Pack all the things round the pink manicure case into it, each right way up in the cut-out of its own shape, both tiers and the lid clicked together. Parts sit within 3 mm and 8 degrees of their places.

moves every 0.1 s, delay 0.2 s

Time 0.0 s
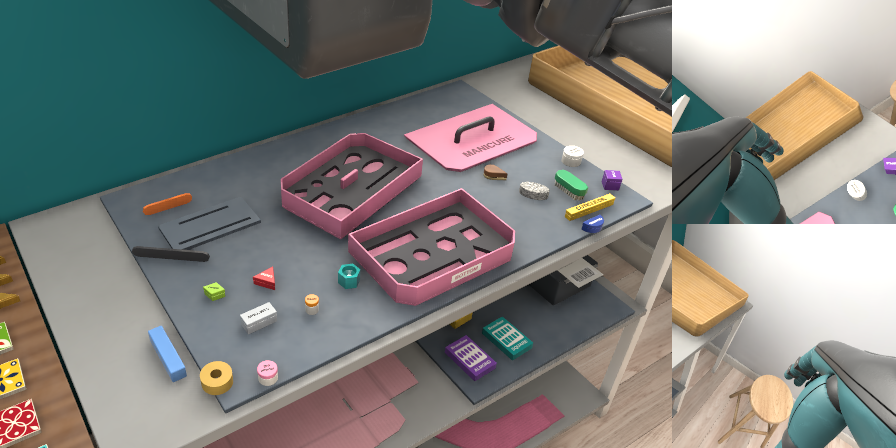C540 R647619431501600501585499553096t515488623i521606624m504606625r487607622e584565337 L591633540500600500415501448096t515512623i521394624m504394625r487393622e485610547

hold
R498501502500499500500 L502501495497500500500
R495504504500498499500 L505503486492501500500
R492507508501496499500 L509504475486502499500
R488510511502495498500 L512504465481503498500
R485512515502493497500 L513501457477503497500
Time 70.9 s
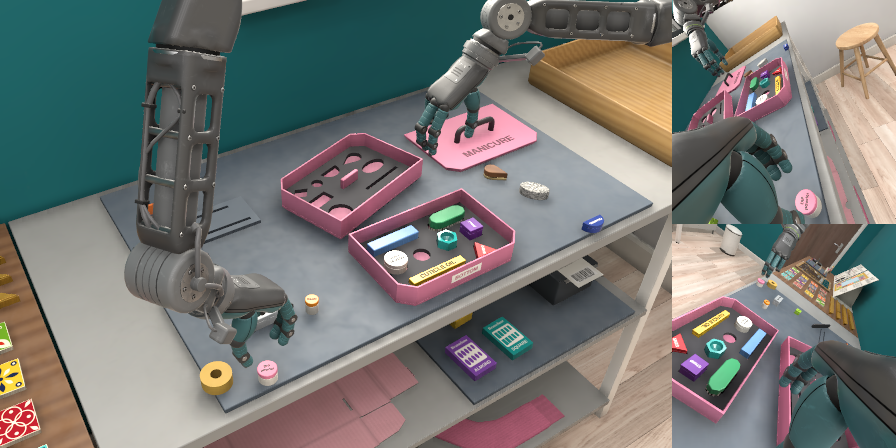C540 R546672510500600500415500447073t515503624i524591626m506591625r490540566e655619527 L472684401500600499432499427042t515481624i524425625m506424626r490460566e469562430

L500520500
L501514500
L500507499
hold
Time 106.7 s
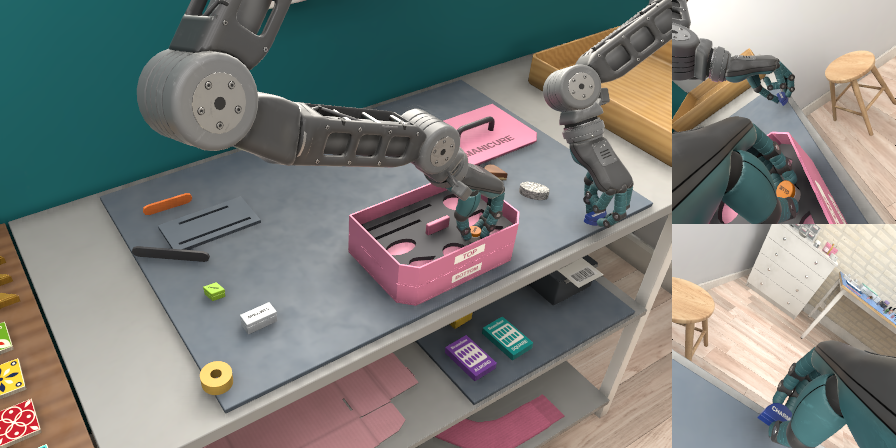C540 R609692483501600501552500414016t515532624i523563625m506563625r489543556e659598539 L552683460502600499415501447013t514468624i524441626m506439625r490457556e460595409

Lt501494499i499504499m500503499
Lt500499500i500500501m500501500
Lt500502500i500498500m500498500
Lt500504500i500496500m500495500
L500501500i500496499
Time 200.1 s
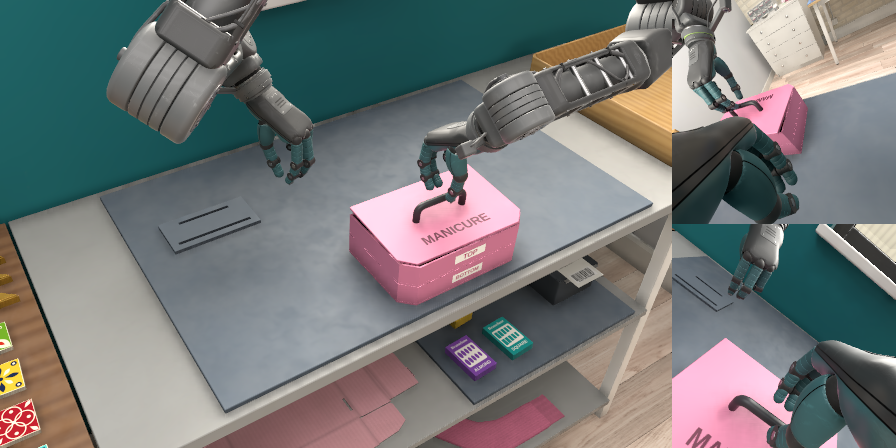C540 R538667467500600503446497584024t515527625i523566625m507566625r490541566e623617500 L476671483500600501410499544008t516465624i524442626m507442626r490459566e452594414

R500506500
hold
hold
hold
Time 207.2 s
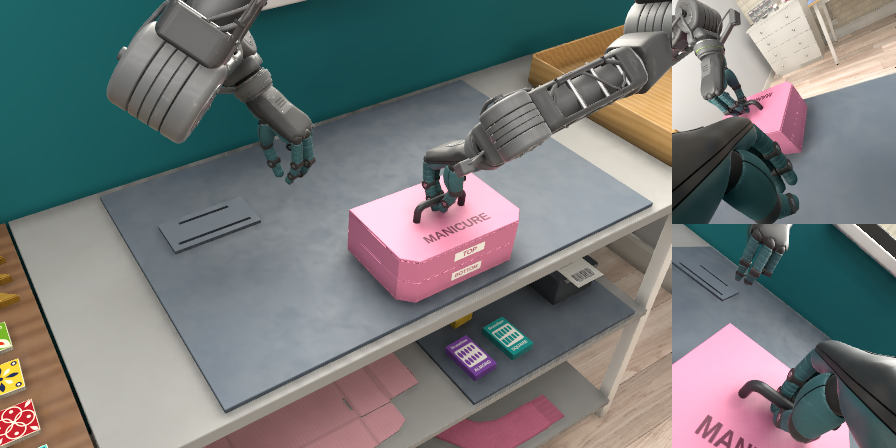C540 R538675466501600501446500584000t515544623i523553625m506551623r490544555e623617501 L476671483500600501410499544008t516465624i524442626m507442626r490459566e452594415

hold
Ri499491496
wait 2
Rt501507498i499496499m500498499
Rt499500500i499500500m500501500
Rt500498500i500503500m500502500
R500499500t500497500i500504500m500504500
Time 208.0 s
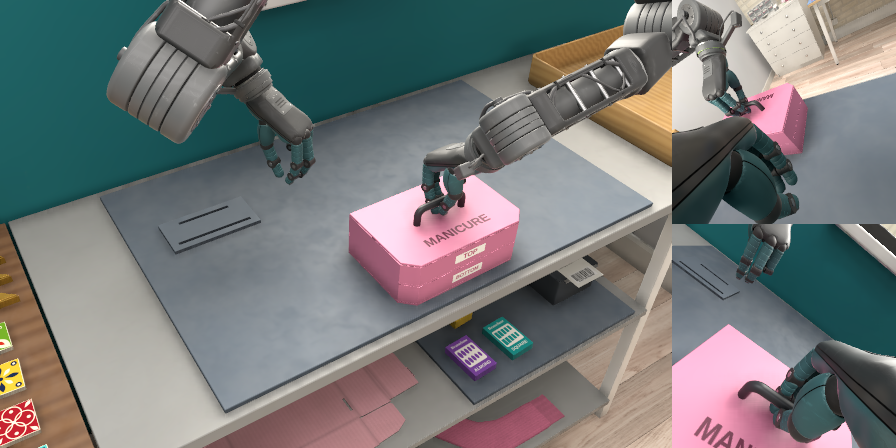C540 R538676466501600501446500584000t515544623i524552624m506551623r490544555e623617501 L476671483500600501410499544008t516465624i524442626m507442626r490459566e452594415

Rt500489500i500511500m500511501r500499502
Rt500486500i500511500m500512501r500499505
Rt500488501i500508501r500499506
Rt500494501m500504501r500499505
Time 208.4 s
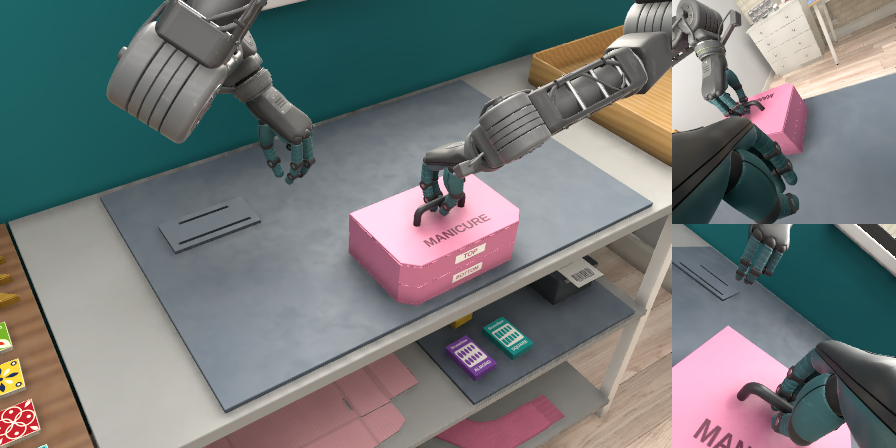C540 R538675466501600501446500584003t515539623i523558625m506556624r490543556e623617501 L476671483500600501410499544008t516465624i524442626m507442626r490459566e452594415

Rm500502501r500499505
Rr500498504
R500498500e498501503
R500494500
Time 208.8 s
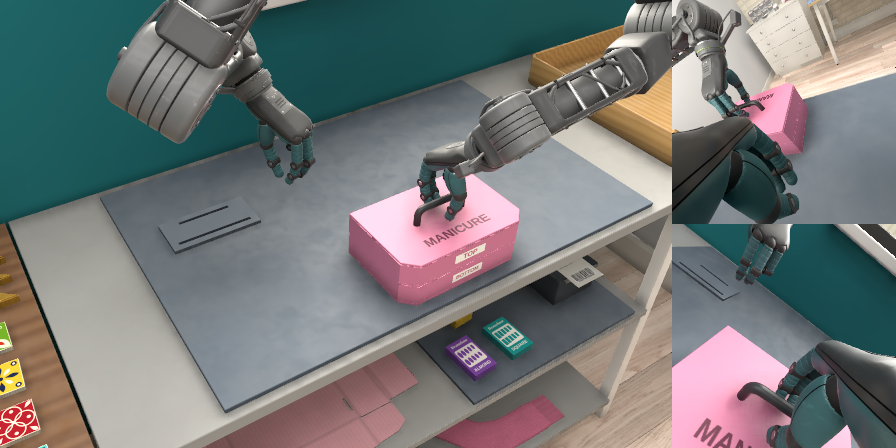C540 R538675466501600501446500584024t515527624i523566626m506566625r490542563e623617501 L476671483500600501410499544008t516465624i524442626m507442626r490459566e452594415

R500488500r500500501
R501480500
R500473500
R500468500
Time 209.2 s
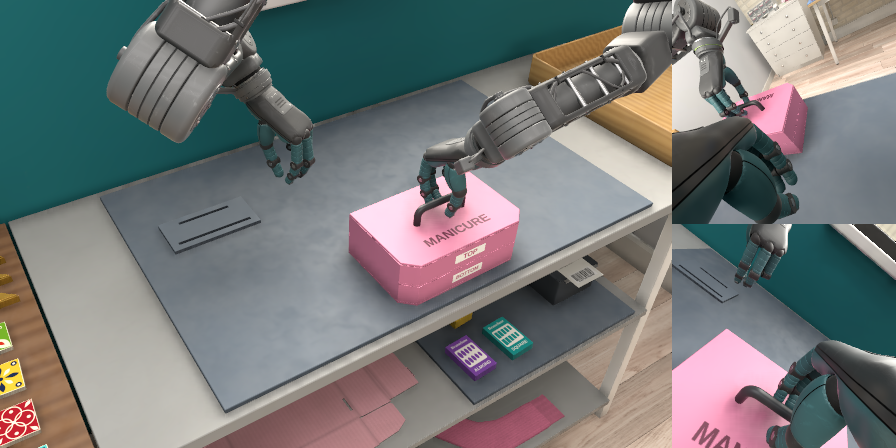C540 R538673466501600501446500584024t515527624i523566626m506566625r490540566e623617502 L476671483500600501410499544008t516465624i524442626m507442626r490459566e452594415

R499466500500500500500e508494488
R500467500e512490482
R500471499e513488479
R500477500e509490484
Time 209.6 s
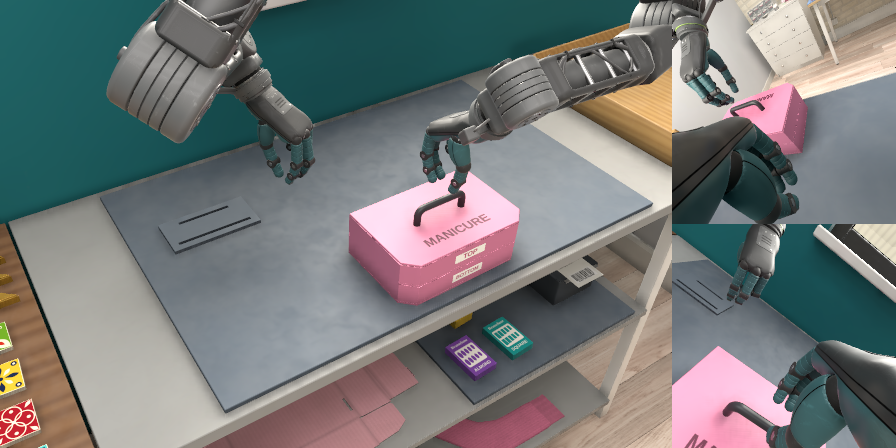C540 R538661466501600501446500584024t515527624i523566626m506566625r490540566e625615499 L476671483500600501410499544008t516465624i524442626m507442626r490459566e452594415

R499485500e504494491
R500493501
R500498500
hold
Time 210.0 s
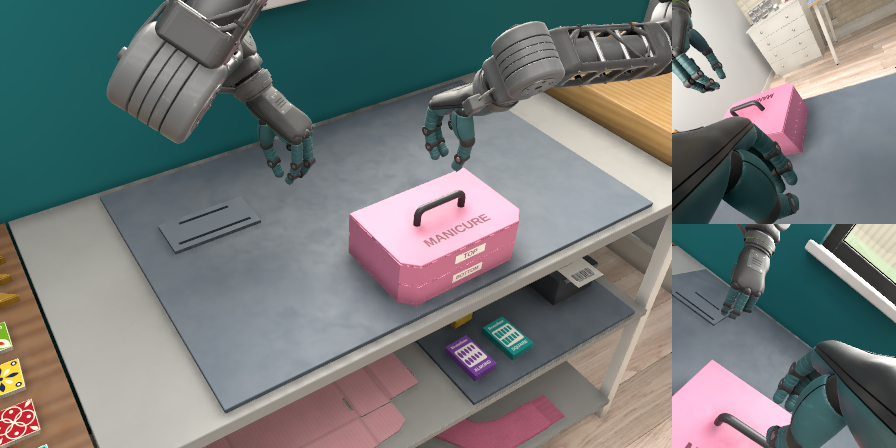C540 R538651466502600501445500584024t515527624i523566626m506566625r490540566e629612493 L476671483500600500410499544008t516465624i524442626m507442626r490459566e452594415

hold
hold
hold
hold
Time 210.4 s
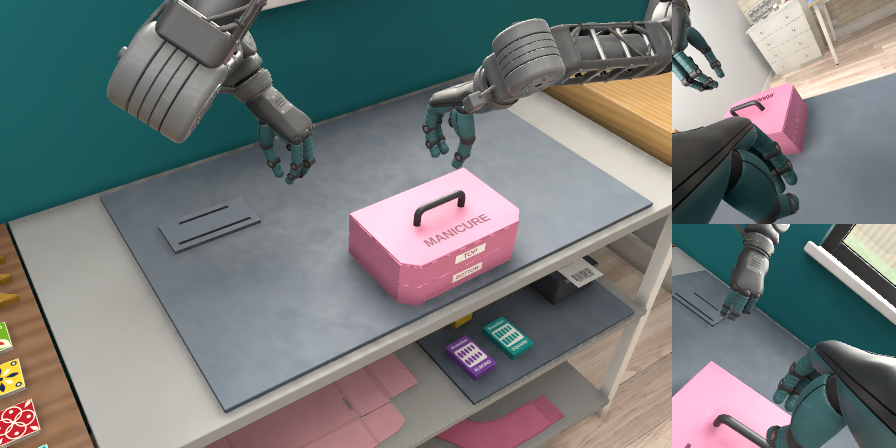C540 R538650466501600501446500584024t515527624i523566626m506566625r490540566e629611492 L476671483500600501410499544008t516465624i524442626m507442626r490459566e452594415

hold
hold
hold
hold
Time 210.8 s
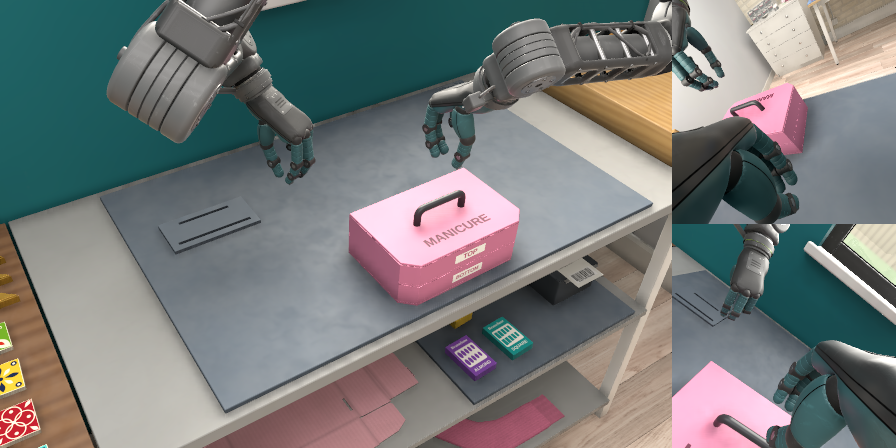C540 R538651466501600501446500584024t515527624i523566626m506566625r490540566e629611492 L476671483500600501410499544008t516465624i524442626m507442626r490459566e452594415

done
